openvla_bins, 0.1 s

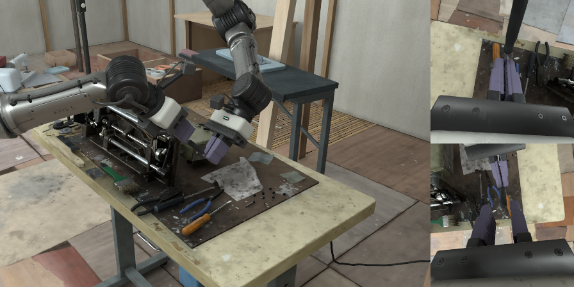R -71 -27 934, 50 48 72, 67 32 -67, 24. L -7 28 1023, -53 84 -13, -67 -32 67, 3. Camera 640, 1 -90 -43

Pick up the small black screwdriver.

128 128 128 128 128 128 66 128 127 128 128 128 129 0
